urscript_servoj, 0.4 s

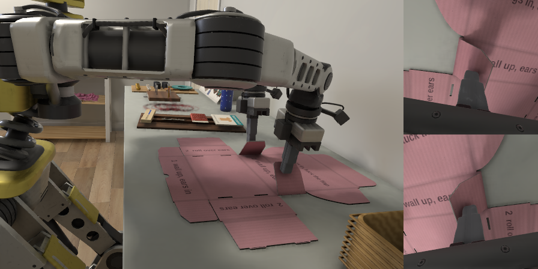R joints 95 30 -103 74 -75 76 -144, 538 -146 840, -1 16 -99, 8 -98 -16, 0. L joints 83 20 -83 74 -92 84 -122, 524 51 837, 1 -16 -99, 8 -98 16, 0. Torso joints 310. Base. Camera 215 -724 1098, 20 93 -30, 98 -18 8
servoj([1.6664, 0.5315, -1.7947, 1.2896, -1.3167, 1.3270, -2.5050]) # right
rq_move(255) # right
servoj([1.4555, 0.3491, -1.4558, 1.2954, -1.6109, 1.4744, -2.1275]) # left
rq_move(255) # left
set_torso([0.310])
set_base([0.000, 0.000, 0.0000])

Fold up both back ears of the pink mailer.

servoj([1.7864, 0.5316, -1.8526, 1.6013, -1.3729, 1.3765, -2.1951]) # right
servoj([1.5322, 0.4360, -1.4534, 1.6482, -1.5939, 1.5996, -1.5162]) # left
set_torso([0.308])
